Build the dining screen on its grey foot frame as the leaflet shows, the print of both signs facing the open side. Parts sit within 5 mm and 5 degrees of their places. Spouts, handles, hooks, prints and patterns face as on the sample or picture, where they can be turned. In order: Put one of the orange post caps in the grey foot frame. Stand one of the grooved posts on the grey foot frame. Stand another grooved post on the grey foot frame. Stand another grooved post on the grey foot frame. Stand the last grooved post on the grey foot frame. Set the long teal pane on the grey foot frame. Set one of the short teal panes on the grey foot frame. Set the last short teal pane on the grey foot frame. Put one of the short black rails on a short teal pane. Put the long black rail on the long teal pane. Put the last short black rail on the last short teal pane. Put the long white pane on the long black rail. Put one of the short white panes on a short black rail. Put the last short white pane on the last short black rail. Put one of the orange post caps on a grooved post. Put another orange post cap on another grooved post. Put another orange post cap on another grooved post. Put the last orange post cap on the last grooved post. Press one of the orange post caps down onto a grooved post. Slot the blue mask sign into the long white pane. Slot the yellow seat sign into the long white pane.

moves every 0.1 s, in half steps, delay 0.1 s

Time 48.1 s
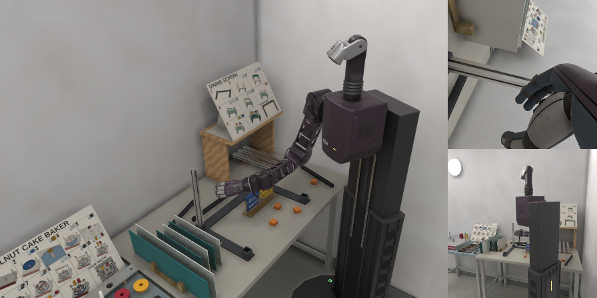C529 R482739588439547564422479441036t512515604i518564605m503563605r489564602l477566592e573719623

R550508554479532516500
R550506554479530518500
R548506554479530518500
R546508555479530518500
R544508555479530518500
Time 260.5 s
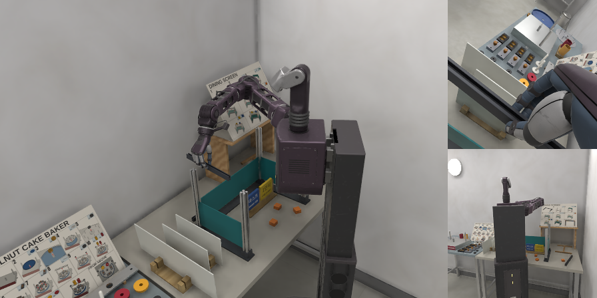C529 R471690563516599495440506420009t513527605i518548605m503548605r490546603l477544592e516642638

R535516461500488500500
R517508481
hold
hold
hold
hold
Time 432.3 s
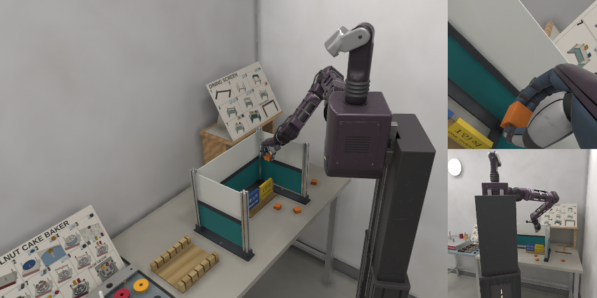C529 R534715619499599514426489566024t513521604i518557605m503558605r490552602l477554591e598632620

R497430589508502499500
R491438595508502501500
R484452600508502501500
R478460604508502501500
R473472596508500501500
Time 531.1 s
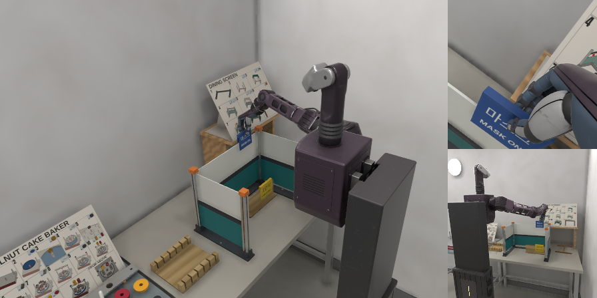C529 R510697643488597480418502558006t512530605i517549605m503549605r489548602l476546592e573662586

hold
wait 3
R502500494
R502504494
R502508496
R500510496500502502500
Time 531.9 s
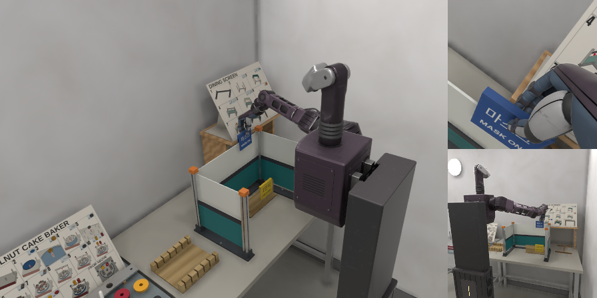C529 R510698642488597480418502558006t512530605i517549605m503549605r489548603l476547591e574663586

R502512496502502504500
R504510494504500506500
R506510494506500506500
R506510494504500506500
R504510494
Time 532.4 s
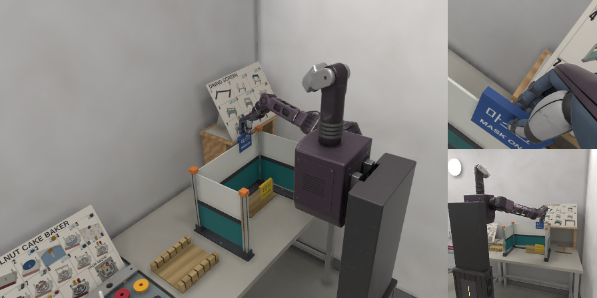C529 R510701642485597482419498558006t512530605i517549605m503549605r489548603l476546591e576666585

R502510494
R500510494
R500512496
hold
R502502496
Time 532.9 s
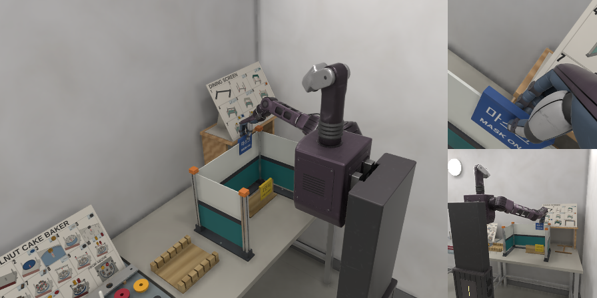C529 R510704642484597483419497558006t512530605i517549605m503549605r489548603l477546591e578668584

R502498496502500500500
hold
R500498496
Rt499509497i500494498m500499500
Rt500502500i500499500m500499500r500499500
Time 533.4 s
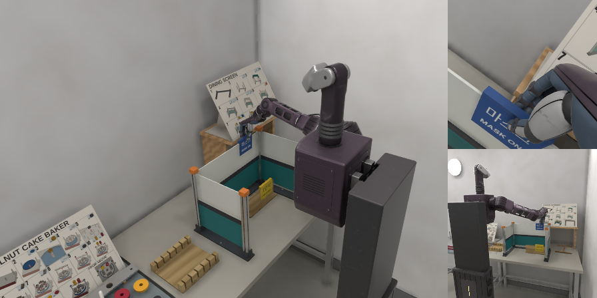C529 R510704642484597483419497558006t512530605i517549605m503549605r489548603l477546591e578669584

Rt500498500i500502500m500502500r500502500l500502500
Rt500496500i500504500m500504500r500504500l500504500
Rt500492500i500507500m500508500r500507499l500510500
Rt500493500i500507500m500506500r500508500
Rt500496500i500503500m500503500l500508500
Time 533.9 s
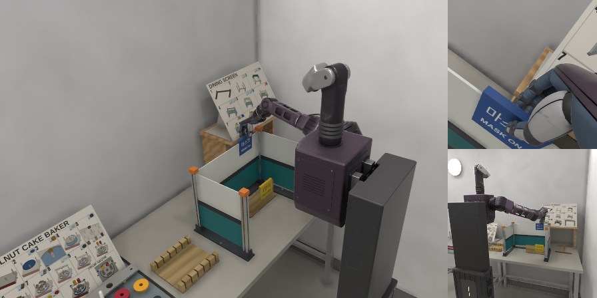C529 R510704642484597483419497558015t512525605i517554605m503553605r489552602l477551591e578668584

hold
hold
hold
hold
R502488496m500501500l500501500
R502474496
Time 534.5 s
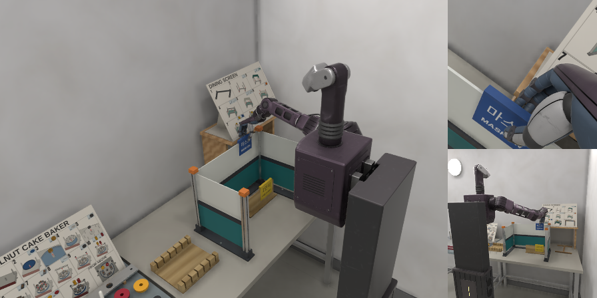C529 R510704642484597483419497558023t512521605i517557605m503556605r489557602l477559591e578668584

R502450496
R500430496
R500416496
R502420496
R502438496e501468510
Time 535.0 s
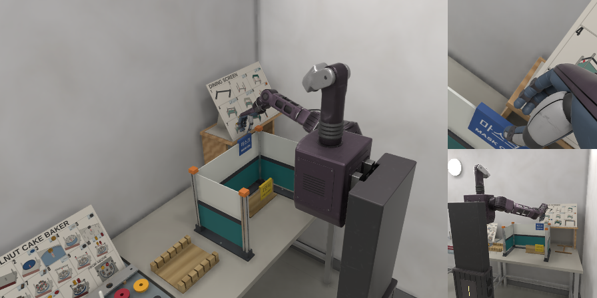C529 R510692642484597483419496558023t512521605i517557605m503557605r489557602l477559591e578664586

R500458498e500474506
R500480498
R500490496
hold
hold
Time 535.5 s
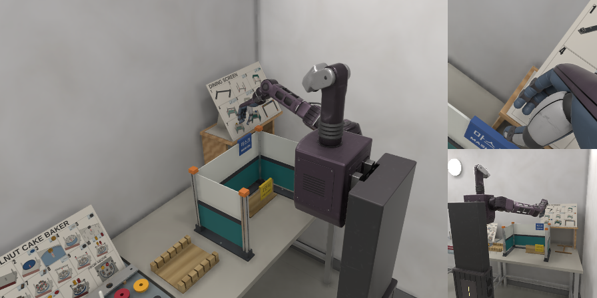C529 R510683642484597483419497558023t512521605i517557605m503557605r489557602l477559591e578659587

hold
B499500503
B497501513
B494502528
B491502544
B489502557
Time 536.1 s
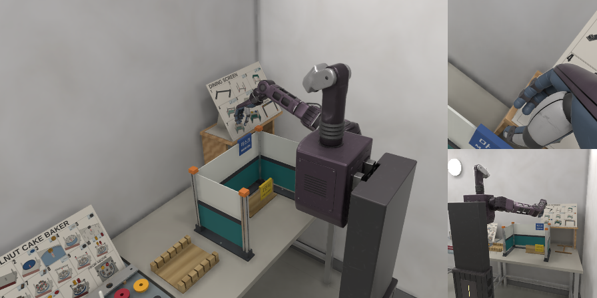C529 R507683640484597483417497556023t512521605i517557605m503557605r489557602l477559591e575659586

B487503566
B486503571
B484503575
B485503574
B485503572
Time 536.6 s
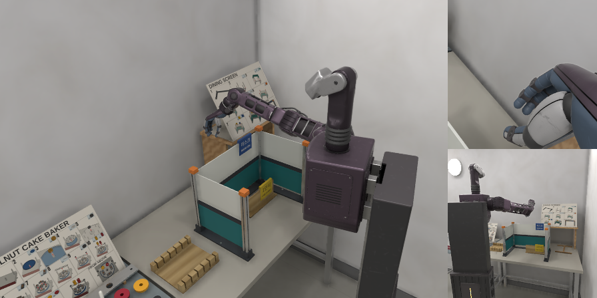C529 R471683612489597479406497534023t512521605i517557605m503557605r489557602l477559591e552659579

R502498498 B487503565
B489503555
B492502542
B494501529
B497501514
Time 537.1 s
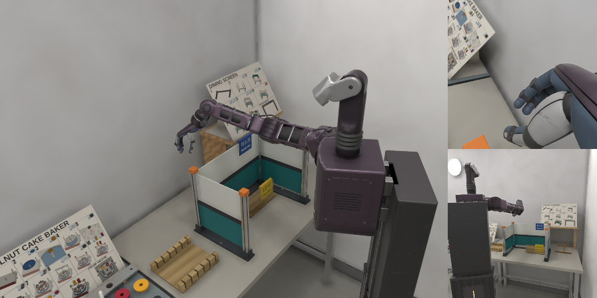C529 R446683582494597478401497512023t512521605i517557605m503557605r489557602l477559591e532659567

hold
hold
hold
hold
hold
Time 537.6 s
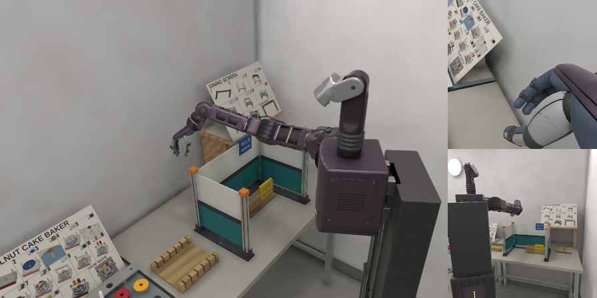C529 R444683578494597477401497510023t512521605i517557605m503557605r489557602l477559591e530659565

R514500501500502500500
R529502510502504500500
R552506522504508498500e559502534
R573510533504512498500e582500544
R593516541504514498500
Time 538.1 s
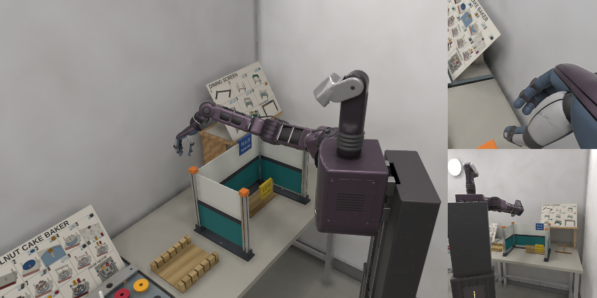C529 R447683580494597478401497512023t512521605i517557605m503557605r489557602l477559591e536660568

R602518546504516498500
R604520548504516496500
R602524548504516496500
R600528547506516496500
R600530549506516496500
